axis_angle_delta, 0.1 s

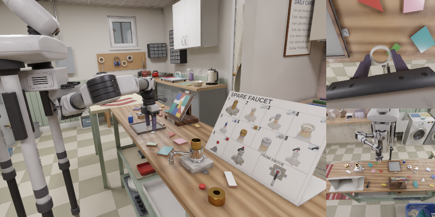R 614 14 91, 0 0 -100, 35 -94 0, 52. Base. Camera 465 -913 439, 22 94 -26, 97 -24 -6

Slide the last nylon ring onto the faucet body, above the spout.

position: 2.3 -5.1 2.4; rotation: -0.39 0.12 -0.91 1.5; gripper: 4.2
base: 0.0 0.0 0.0
